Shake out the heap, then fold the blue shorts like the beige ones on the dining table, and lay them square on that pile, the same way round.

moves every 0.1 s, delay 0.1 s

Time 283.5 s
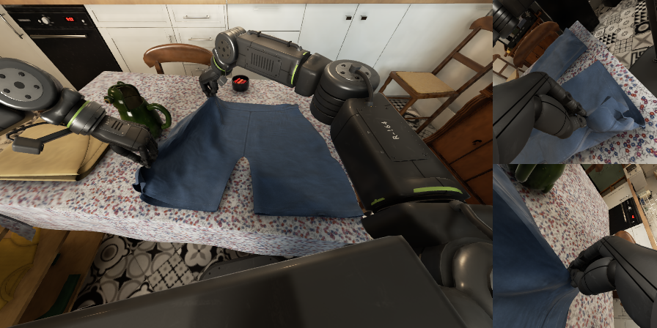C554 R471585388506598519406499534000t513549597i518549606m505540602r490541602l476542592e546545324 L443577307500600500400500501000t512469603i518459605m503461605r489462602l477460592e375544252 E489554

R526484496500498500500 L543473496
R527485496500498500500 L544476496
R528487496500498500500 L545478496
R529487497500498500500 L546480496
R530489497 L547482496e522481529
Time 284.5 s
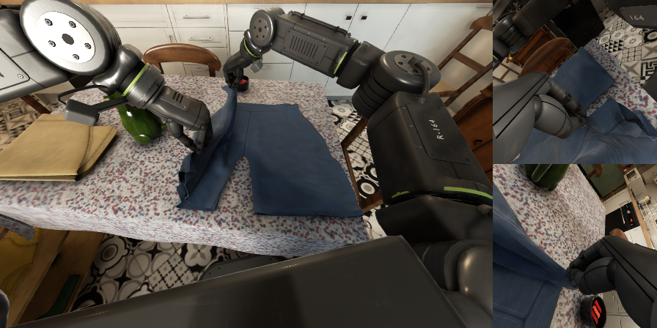C554 R492576386505598520404499529000t513550597i519549606m505539602r490541602l476542592e566541322 L478562305499600500400499501000t512469603i518459605m503461605r489462602l477460592e389531273 E489554

R530495496 L549494495
R530496496500498500500r500499500l500499500 L549495495
R530498497500498500500e521499493 L549497495
R530500497500498500500e521502493 L549499495
R530500497e521502492 L550502495
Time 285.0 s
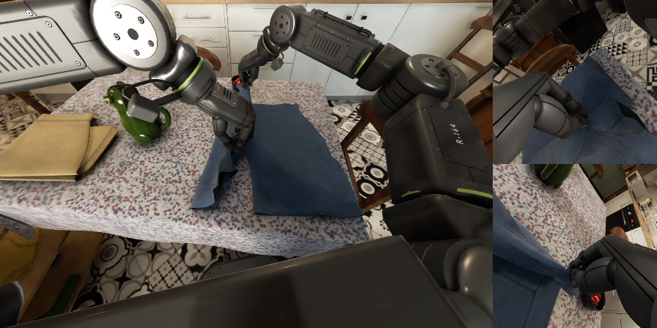C554 R504574385505598520404500527000t513551597i519549606m504538601r490540602l476542592e575542320 L497560304499600500400499501000t512469603i518459605m503461605r489462602l477460592e402524283 E489554

R530501496500498500500e521505492 L549503495
R530501496e520505492 L549505495
R530502496500498500500e519505492 L549505495
R529503496500498500500e518505492 L548507495
R529504496e518504491 L547508495
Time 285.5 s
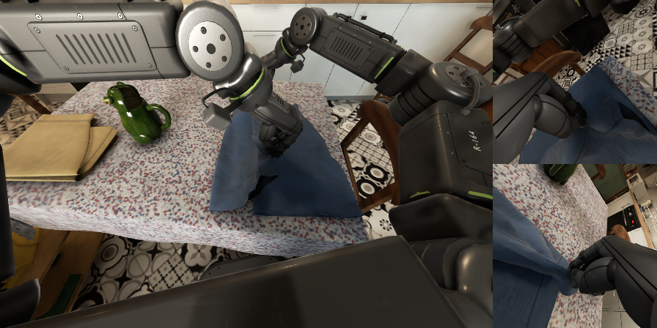C554 R515576383505598520403500525000t513551597i519549606m504538601r490540602l476541592e583543316 L516562302499600500400499501000t512469603i518459605m503461605r489462602l477460592e418519291 E489554

R528505496500498500500 L547511496
R528507496500498500500 L546514496
R528508496500498500500 L546516495e545501508
R527510496500498499500 L544519495e544503507
R527512496500498499500 L544521495e544505506
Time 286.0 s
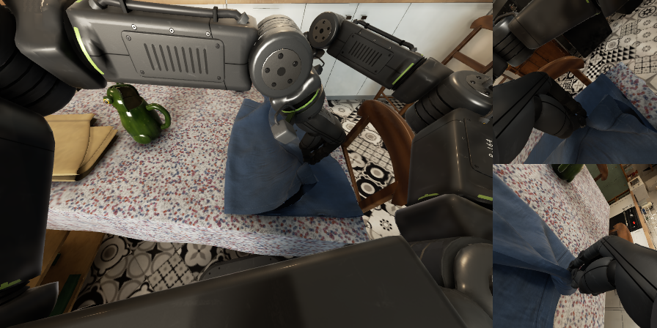C554 R526578382504598520402499522000t513551597i519549606m504538601r490540602l476541592e591545312 L534566301499600500400499501000t512469603i518459605m503461605r489462602l477460592e436518296 E489554

R526513496500498499500 L542524496
R525515496500498500500 L540527496e541520508
R524517497500497500500 L538530496e537531510
R521519497 L533533497e532537510
R517521497499497500500 L528536497e527540509
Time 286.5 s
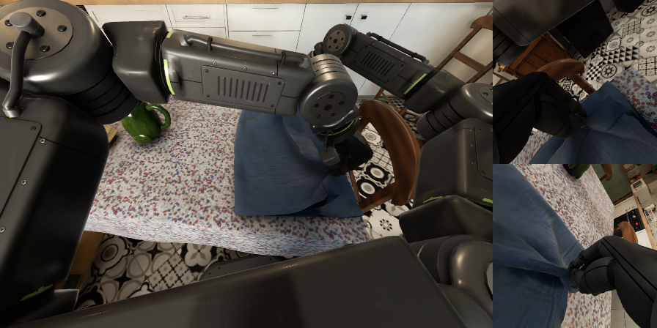C554 R536584381503598520402500519000t513551597i519549606m504538601r490540602l476541592e596548309 L550577300499600500400499501000t512469603i518459605m503461605r489462602l477460592e452523298 E489554

R514522497 L522538497e521546509
R510522497500497499500 L516537497e515549508
R507519498 L511532498e511546506
R504515498 L507526498e506541504
R502509498500499500500 L504517498
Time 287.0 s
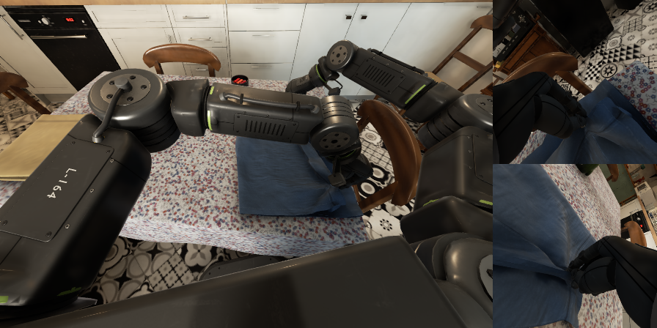C554 R541593381503598520401500516000t513551597i519549606m504537600r490540602l476541592e599551307 L558590299500600500400500501000t512469603i518459605m503461605r489462602l477460592e460539302 E489554

Rt504517487m500499501
hold
hold
Ri497476488
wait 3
R499499499 L498499499
R498499499
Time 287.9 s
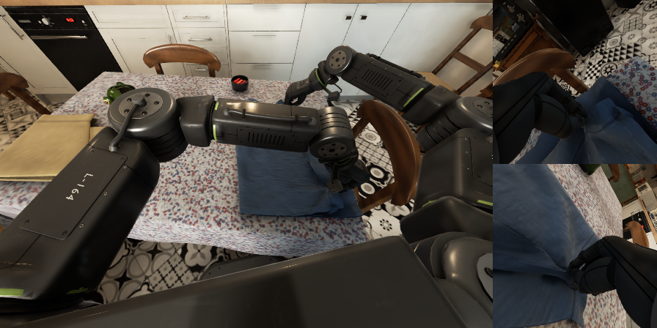C554 R542595381503598520401500515000t513550597i519549606m504535600r490540602l476541592e599553306 L559594299500600500400500501000t512469603i518459605m503461605r489462602l477460592e461546302 E489554

hold
R498499499
hold
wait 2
R502499500 L501500498
R506499501 L505500497
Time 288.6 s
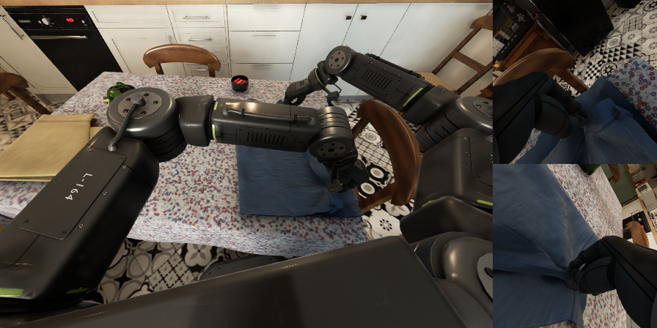C554 R541595381503598520401500515000t513551597i519549606m504535600r490540602l476541592e599553307 L559594299500600500400500501000t512469603i518459605m503461605r489462602l477460592e461546302 E489554

R511499502 L510500496
R515499503 L514500496
R518499504 L516500495
R519498505 L516501495
R516498504 L514500495
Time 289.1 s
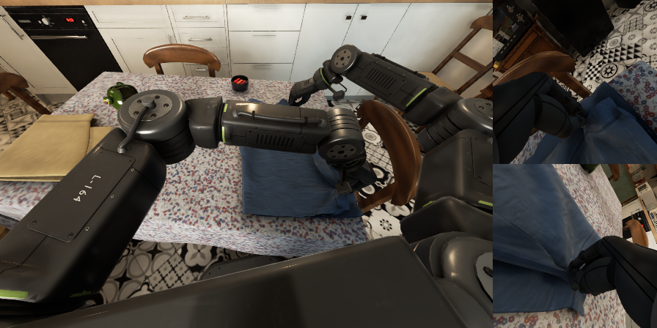C554 R546595382503598520401500515000t513551597i519549606m504535600r490540602l476541592e600553306 L563594298500600500400500501000t512469603i518459605m503461605r489462602l477460592e465547301 E489554

R513498503 L512500496
R508499501
hold
hold
hold
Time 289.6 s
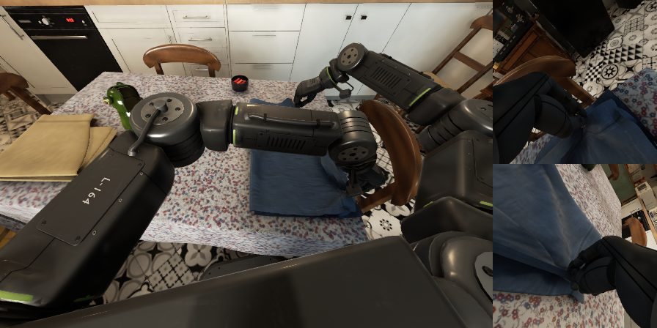C554 R551595383503598520401500515000t513551597i519549606m504535600r490540602l476541592e600553305 L567595297500600500400500501000t512469603i518459605m503461605r489462602l477460592e469547300 E489554

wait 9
R500500500 L499501499
R501501500 L499502499
R503504500 L499505499
R504505500 L499506499
R504505500 L499506498
R503504500 L499505498
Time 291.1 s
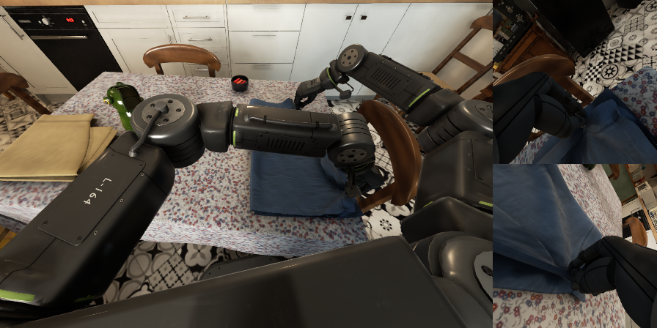C554 R551596384503598520401500515000t513551597i519549606m504535600r490540602l476541592e600554305 L567596297500600500400500501000t512469603i518459605m503461605r489462602l477460592e469548300 E489554

Le501507500
hold
L499500499
hold
hold
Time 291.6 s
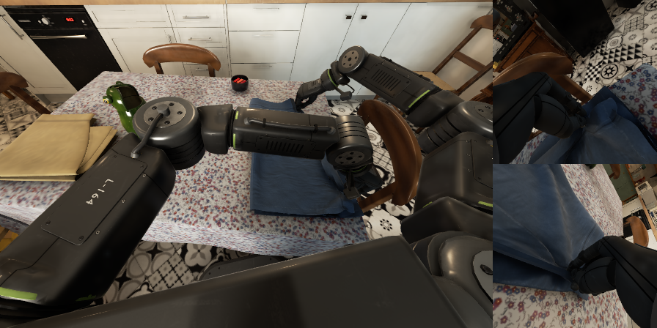C554 R552597384503598520401500515000t513551597i519549606m504535600r490540602l476541592e600554305 L567597297500600500400500501000t512469603i518459605m503461605r489462602l477460592e469549300 E489554

Ri497477489 Lt506464479
Rt503510493i497481491m500504502r500503500l500503501 Lt505470484i497517490m501507495r500497501l499497501
Rt500491503i499495497m500510503r500507500l499510501 Lt502489496i499501498m500494499r500490501l498489501
Rt499474507i499506499m499520505r499516501l499516501 Lt501507501i500486501m500487500r499482501l499482501
Rt499469508i497510500r500513500l500513500 Lt500512501i500484500m500484500r500484500l501484500
Rt499465508i497511500r500508499l501509499 Lt501516502i499484500m501485500r501490499l501490499
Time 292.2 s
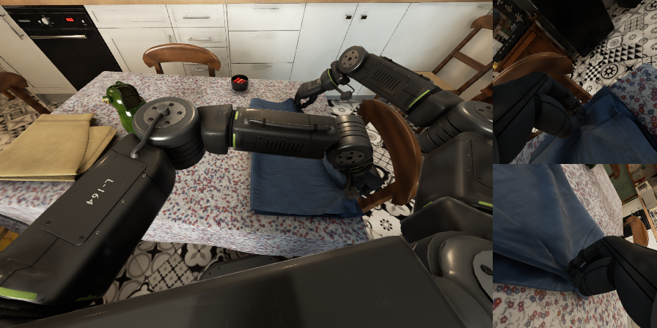C554 R552597384503598520401500515000t514542599i519551605m504544602r489550603l475553593e600554305 L567597297500600500400500501004t513469603i518452605m503452605r488449603l475447593e469549300 E489554

Rt499483503i499506500m500509502r500506500l501505499 Lt500509501i499492500m500492500r501495499l501495499
R499499499t500496500i500502500r500504500l501503499 Lt500502500i500498500m500498500
Rt500502499
Rt500503500i500499500m500501500
Rt500502500 Li500501500
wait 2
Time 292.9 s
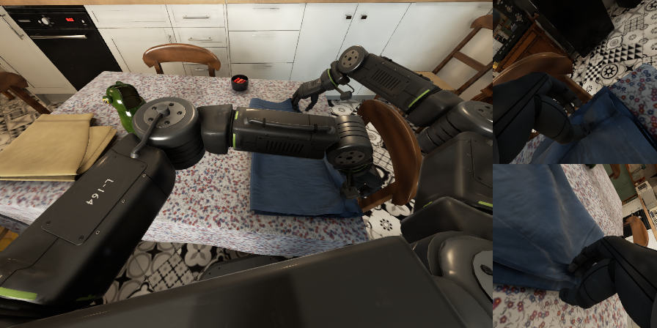C554 R552597384503598520401500515025t513521605i518558605m503558605r489558602l477560592e600554305 L567597297500600500400500501024t513479604i518442605m503442605r489442602l477440592e469549300 E489554

hold
R500499499
R503499499 L500499499
R508499498 L502499499e503507500
R509499498e502497498 Le503509500
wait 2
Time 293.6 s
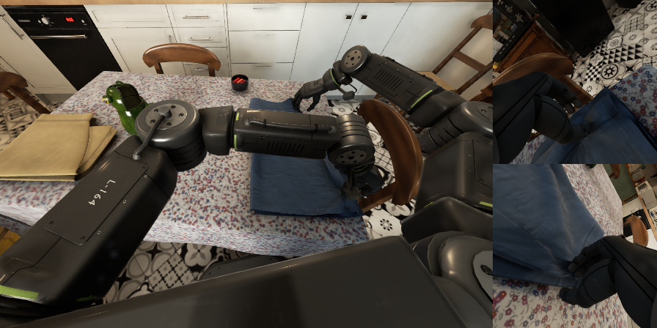C554 R554597384503598520401500515025t513521605i518558605m503558605r489558602l477560592e601554305 L567597297500600500400500501024t513479604i518442605m503442605r489442602l477440592e469550300 E489554

hold
hold
R504499499 L502499499500499498500
R510499498 L504499498500499497500
R516498497 L507499498500499494500e500510500
R520497497e505499496 L510499498500499492500
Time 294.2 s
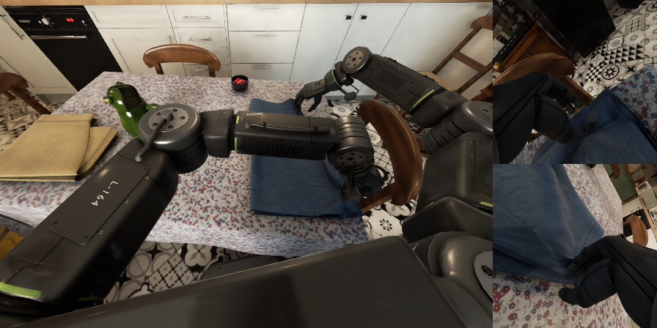C554 R556597384503598520401500515025t513521605i518558605m503558605r489558602l477560592e601554304 L568597297501600500400501500024t513479604i518442605m503442605r489442602l477440592e470552300 E489554

R519492497e505497495 L511499498500498490500
R517485497 L512497498500498489500
R513476495 L510498498501497488500
R510469495 L508497499501497488500
R507467494500502500500 L504495499501497488500
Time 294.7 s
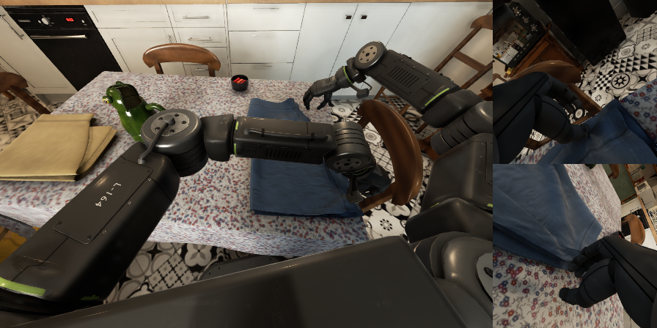C554 R563593383503598520401500515025t513521605i518558605m503558605r489558602l477560592e604552302 L573596297513599500401513498024t513479604i518442605m503442605r489442602l477440592e469555300 E489554

R505469494500505500500 L501491501500497488500
R504473493500508500500 L499481503500497489500
R504475492500510500500 L498472505500496490500
R503477490500511500500 L497466505501495492500
R503477489500512500500 L496466504501494494500
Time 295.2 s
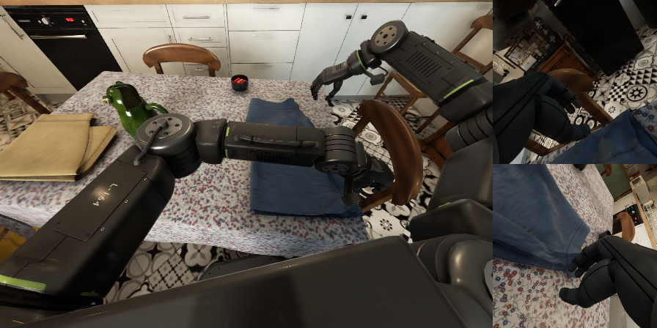C554 R565582381504598520402500521025t513521605i518558605m503558605r489558602l477560592e606549300 L574592298528596501404528494024t513479604i518442605m503442605r489442602l477440592e465557301 E489554

R502478488500512500500 L493468502500493497500e491482503
R502479487500512500500e510493488 L489471501500491499500e492474501
R502480486500511500500 L485474500500491501500e488463502
R501481485500511500500 L480475500500490503500e486460501
R501483484500511500500 L475478500499490503500e483463500
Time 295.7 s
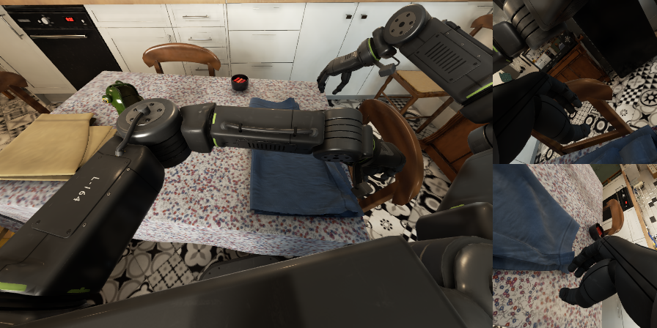C554 R567574377507598519407500537025t513521605i518558605m503558605r489558602l477560592e610546294 L572579299532595505407532484024t513479604i518442605m503442605r489442602l477440592e461549302 E489554

R500484483500512500500 L470479500499490503500e478464499
R500486482500512500500 L466481501499490503500e473465498
R499487481500512500500 L462482501499490503500e471469497
R499489481500511500500 L461485501499491504500e469476497
R498491482500510500500 L461488501499492503500e470477495
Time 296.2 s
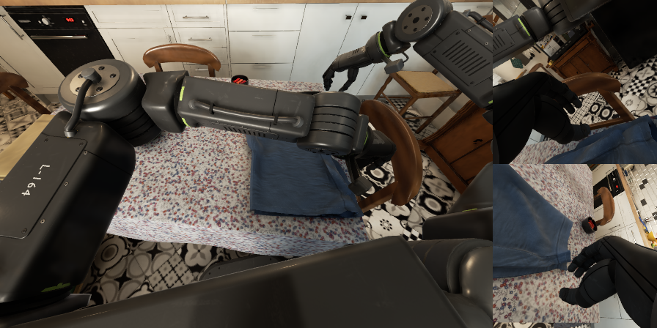C554 R567569371510598517414500551025t513521605i518558605m503558605r489558602l477560592e614545289 L560572300527596508408529472024t513479604i518442605m503442605r489442602l477440592e452536302 E489554

R499494485500508500500 L466491501499493503500e474474493
R499495488500506500500 L473494501e479478493
R499497491 L482496500500497502500
hold
hold
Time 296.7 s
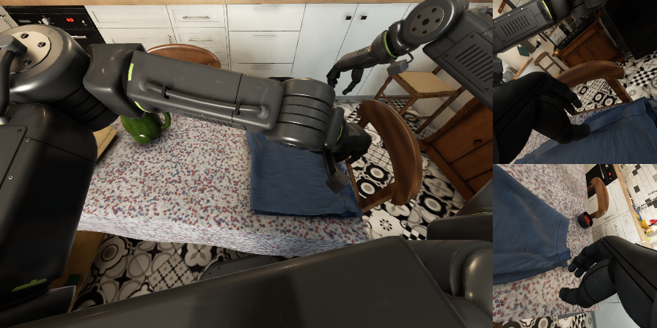C554 R567566365512598516420500560025t513521605i518558605m503558605r489558602l477560592e617545285 L548569301524597509410525463024t513479604i518442605m503442605r489442602l477440592e442527300 E489554

hold
hold
R497499499499498500500t500499500i500501500m500501500r500502500l500501500 L501501501t500501500i500499500m500498500r500499500l500499500
R495499499499496500500 L503502503499502501500
R491500500498493501500r500501500 L506504506499503502500m500499500r500499500
R489501500498490501500 L508505509499505503500t500501500
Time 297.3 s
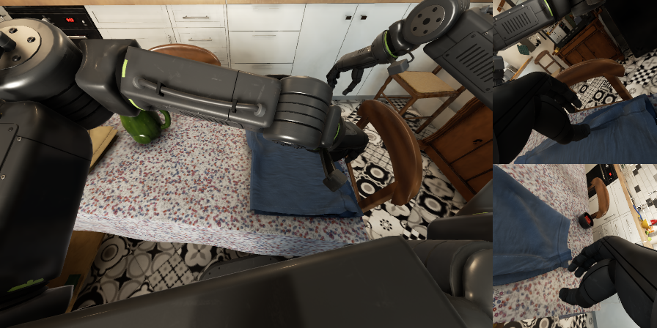C554 R567566365512598516419500559026t513520605i518559605m503559605r489560602l477561592e617545285 L547569302523597509410524463026t513480604i518442605m503441605r489441602l477439592e442526300 E489554

R486503500497488502500 L510507511499506504500
R485504501497486502500 L511509512499507505500
R484506501496485502500 L511511512499507505500
R485508501496484502500 L511512511499507505500
R485510500496484501500 L510513510499507505500
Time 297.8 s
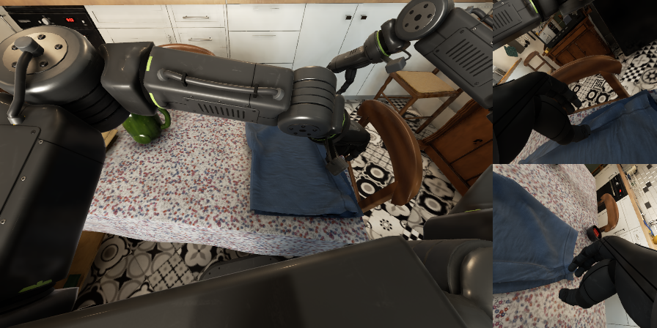C554 R562568365507599513411500546027t513520605i518559605m503559605r489560602l477561592e614545289 L551572306517598506406518470027t512481604i518441605m503441605r489441602l477439592e447528301 E489554

R486511500496484501500 L510514510499507505500
R486513500496484502500 L509515509499508505500
R487515500496484502500 L508516508499508505500
R487516500496484502500 L507517506499508505500
R488517501496484502500 L506517505499507505500
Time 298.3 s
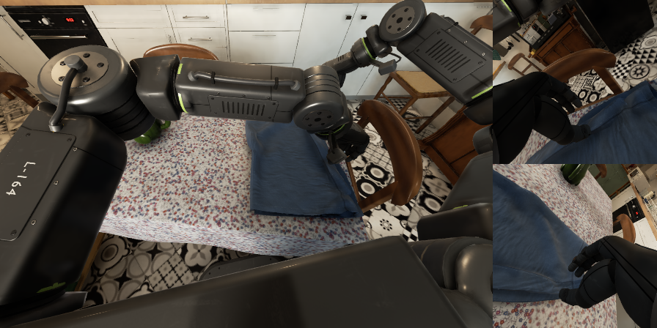C554 R556572366503600509403500525027t513520605i518559605m503559605r489560602l477561592e610546295 L555578310511599503403511479027t512481604i518441605m503441605r489441602l477439592e453533302 E489554

R488518500496484502500 L505518503499507505500
R489520500496484502500e486501515 L504519502499507505500
R490521500496484502500e487499514 L503520501e510511500
R490522500496485502500e486497514 L502520500500504502500e508513501
R491524500497487501500e487498514 L501522499500502501500e504515501
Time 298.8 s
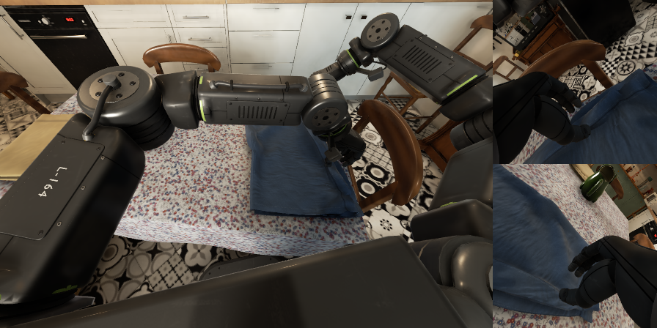C554 R552580366499600503400498504027t513520605i518559605m503559605r489560602l477561592e606547300 L557585312504600500401504489027t512481604i518441605m503441605r489441602l477439592e458539302 E489554

R491527500498490501500 L501524498e504524502
R492532500499493500500 L500524499e504526502
R494534500e494508506 L500523499e502527501
R495532499e497511504 L500519499e501523501
R496526499500500500500e499508502 L499515498e501521500
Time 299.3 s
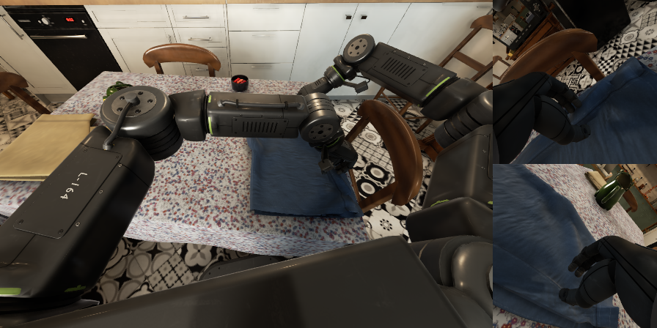C554 R549591366497600500401497490027t513520605i518559605m503559605r489560602l477561592e602548304 L558594312503600500401503490027t512481604i518441605m503441605r489441602l477439592e459547303 E489554

R497517499e498509502 L499509498e502515500
hold
hold
hold
hold
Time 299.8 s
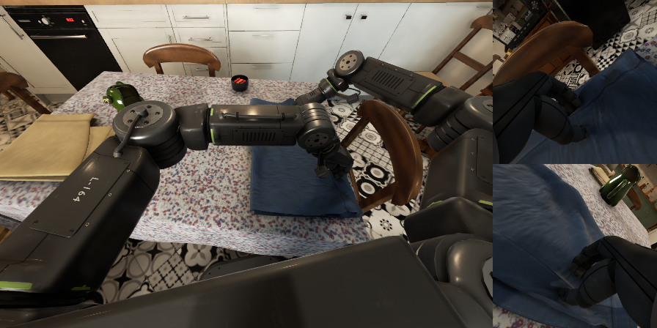C554 R548598366497600499401497490027t513520605i518559605m503559605r489560602l477561592e602551304 L558598312503600500401503490027t512481604i518441605m503441605r489441602l477439592e459552303 E489554

hold
R499500498 L499500499
L499501499
L499502499
R500500499 L500502499
R500501499 L500502499
L500502499
L499502499
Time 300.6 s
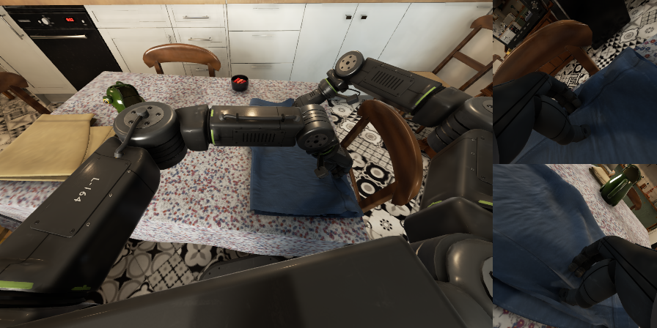C554 R548599366497600499401497490027t513520605i518559605m503559605r489560602l477561592e602551304 L558599312503600500401503490027t512481604i518441605m503441605r489441602l477439592e459553303 E489554

R499500499 L499502499
R499500499 L499502499i500499500
R499501499
R499501499
R499502499
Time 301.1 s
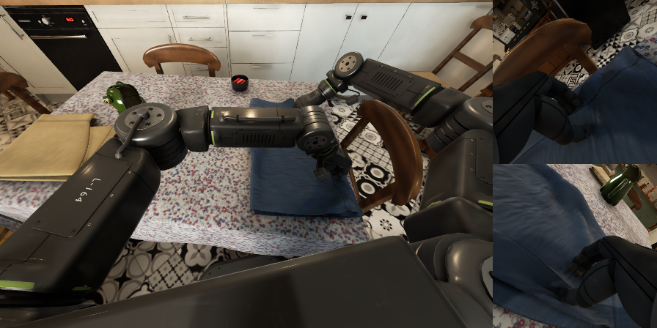C554 R548599366497600499401497490027t513520605i518559605m503559605r489560602l477561592e602551304 L558600312503600500401503490027t512481604i518441605m503441605r489441602l477439592e459553303 E489554

R499502499
hold
L500501499
hold
Rm500501500
R500501499
Lt501500501
L499501499i499499500
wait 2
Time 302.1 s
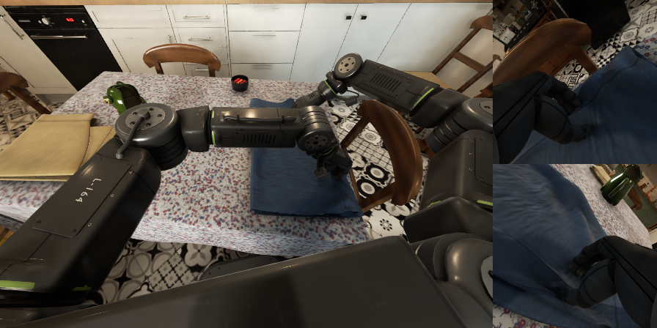C554 R548600367497600500401497490027t513519604i518559605m503559605r489560602l477561592e602552305 L558600312503600500401503490027t512481605i517441605m503441605r489441602l477439592e459553303 E489554

Rt500503500i500498500m500498500r500497500l500497500 Lt500496500i500502500m500502500r500503500l500503500
Rt500505500i500495500m500495500r500495500l500495500 Lt500493499i501505500m500505500r500505500l500505500
Rl500495500 Lr500505500
Rt500505500i500495500m500495500r500495500l500495500 Lt500494499i500505500m500505500r500505500l500505500
Rt500505500i500495500m500495500r500495500l500495500 Lt501495500i500505500m500505500r500505500l500506500
Rt500505500i500495500m500495500r500495500l500495500 Li500505500m500505500r500505500l500506500
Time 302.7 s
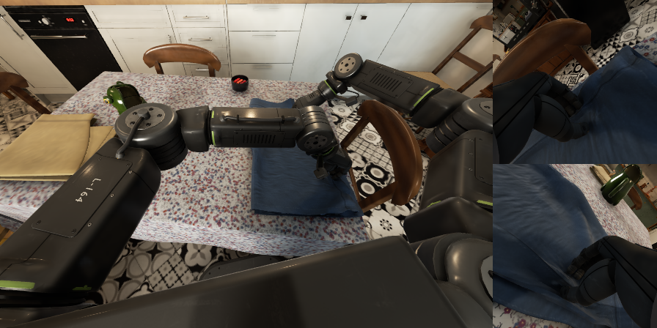C554 R548600367497600500401497490018t513523605i518554605m503554605r489554602l477555592e602552305 L558600312503600500401503490018t512477605i518446605m503446605r489447602l476445592e459553303 E489554

Rt500506500i500494500m500495500r500495500l500495500 Lt501495500i500506500m500505500r500505500l501506500
Rt500506500i500494500m500495500r500495500l500495500 Lt500493500i500506500m500505500r500505500l501506500
Rt500507500i500494500m500495500r500495500l500495500 Lt500492499i500506500m500505500r500505500l500506500
Rt500508499i500493499m500495499r500495500l500495500 L500501499t500496499i500507500m500505500r500505500l500506500
Rt500509499i500493499m500494500r500495500l500495500 Li500507499m500505500r500506500l500506500
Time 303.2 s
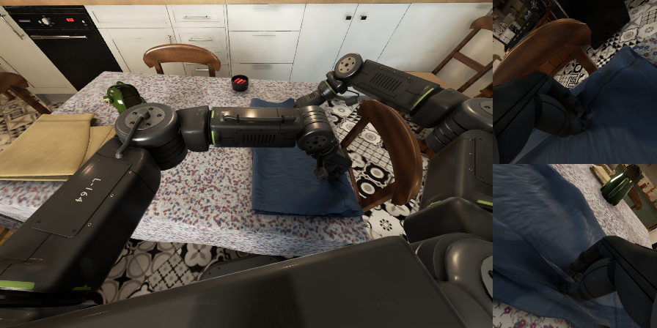C554 R548600367497600500401497490007t513527606i518547606m503547606r489546602l476547592e602552305 L558600312503600500401503490008t512474606i518453606m503453605r489454602l477454592e459553303 E489554

Rt500504499i500493499m500494500r500495500l500495500 Lt501498499i500508498m500506500r500506500l500505500
Ri500494499m500495500r500494500l501495500 Lm500506500r500505500
Rt500504499i500497499m500496499 Lt501495499i500502499m500502499
Rt502521493i499492497m500496497 Lt502480493i499509496m501504497
Rt504536483i498485492m501492495 Lt505466485i498516492m501507495
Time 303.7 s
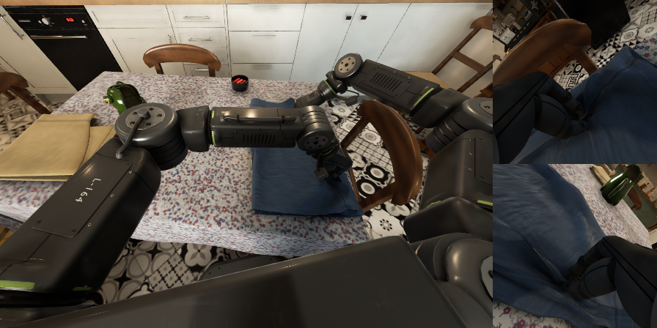C554 R548600367497600500401497490000t513529606i518541605m503542606r489539602l477540592e602552305 L558600312503600500401503490003t512474605i518458605m503459606r489461603l476460592e459553303 E489554

R500501499t506545473i497478488m501489493 Lt507459476i497522488m501511493
Lm501510494
Lt507465478
R499501499 L499501500t507465478i497524487
Ri497475487 Li497525487m501511494
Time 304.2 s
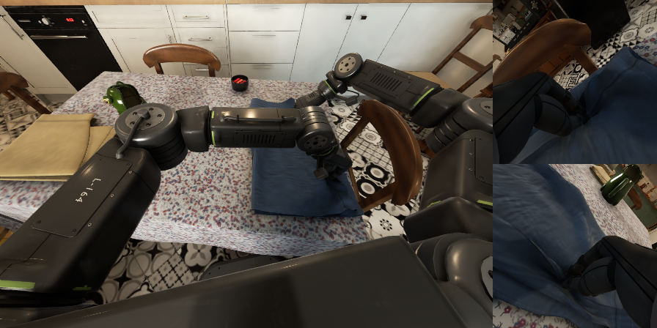C554 R548600367497600500401497490000t513532605i518544606m505542605r489538602l477540592e602552305 L558600312503600500401503490000t512466603i518457606m503459605r489462602l477460592e459553303 E489554

hold
Rt506542473 Lt507465478i496525486
Rm500488493
hold
R499502499
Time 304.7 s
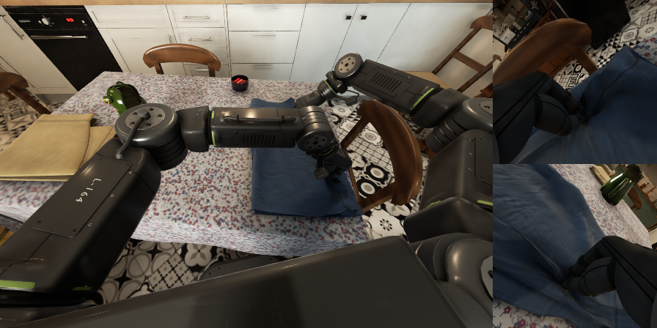C554 R548600367497600500401497490000t513532605i518543606m503542605r489538602l477540592e602552305 L558600312503600500401503490000t512466603i519457606m504459605r489462603l477460592e459553303 E489554

L499502499
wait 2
R501499499 L500499499
R503495499 L502496499
R505491499 L504491499
R506487499t507542473i496475486 L505487498
R506485499 L505485498
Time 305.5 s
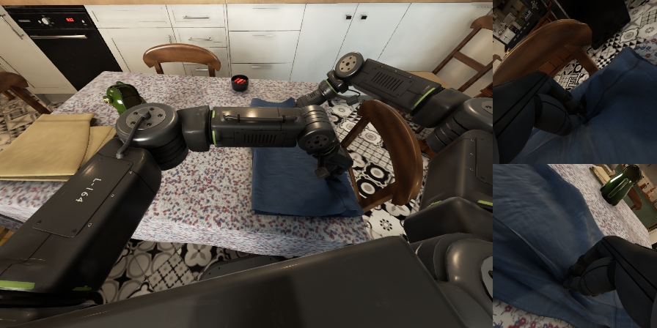C554 R549599366497600499401497490000t512533605i518543606m502541605r489538602l477540592e602552304 L558599312503600500401503490000t512466603i519457606m504459605r489462603l477460592e460553303 E489554

R505487499 L504487498m500512493
R503491499t506541473
L501495499
hold
hold
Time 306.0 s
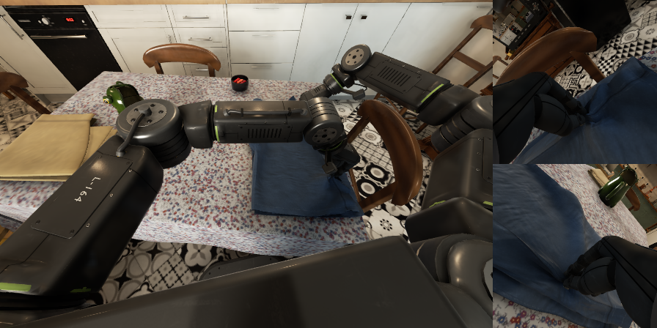C554 R551595366497600499401497490000t513535605i519544606m502541605r489538602l477540592e602550303 L560595312503600500401503490000t512466603i519457606m504460605r489462603l477460592e461551302 E489554

hold
R502499499 L502499498
R505499499 L505499498
R508499499 L509499498
R511499499 L511500498
R511501499 L512501497
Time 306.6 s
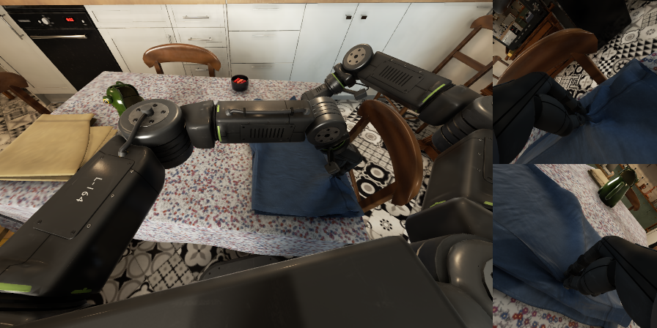C554 R552595367497600499401497490000t513535605i519544606m502541605r489538602l477540592e603550303 L561595311503600500401503490000t512466603i519457606m504460605r489462603l477460592e463551302 E489554

R511503499 L510503498
R508505499 L508505498
R506506499 L506506498
L503505499
hold
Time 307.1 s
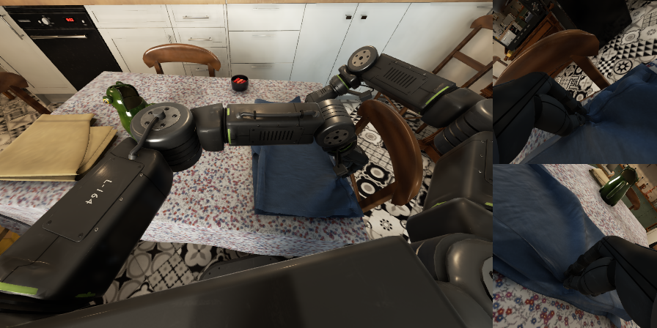C554 R556596367497600499401497490000t513535605i519544606m502541605r489538602l477540592e604551302 L565596311503600500401503490000t512466603i519457606m504460605r489462603l477460592e467552301 E489554

R500500499
hold
hold
Rt505536477i496478488m502492495r500502500l499502500 Lt505468481i496521489m501508495r500498500l500498500
Rt502516492i498495498m501503499r499510501l497510501 Lt503486493i498506497m500496499r500493500l498491501
Rt500491499i499512500m501516501r499520501l498520501 Lt501509500i499488500m500484500r498480501l498477501
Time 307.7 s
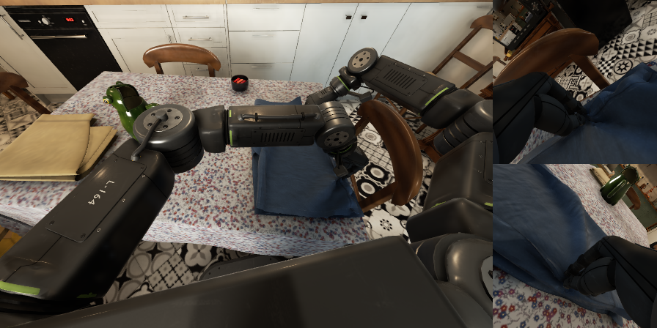C554 R556597367497600499401497490000t513535605i519545606m502541605r489539602l477541592e604551302 L566597311503600500401503490000t512466603i519457606m502460605r489461602l477459592e467552301 E489554

Rt500481500i499516500m501518501r499521500l500520500 Lt501518501i500482500m501480501r499479500l500479500
Rt500477501i499518499m501516500r500515500 Lt501522502i499481499m501483500r500484500l502485499
Rt500485501i499511499m501510500r501508499l501507499 Lt500515501i500488499m501490500r502492499
Rt500495500i500503499m501505500l501504499 Lt500505500i499496499l501497499
Rm501501500 Lm500499500
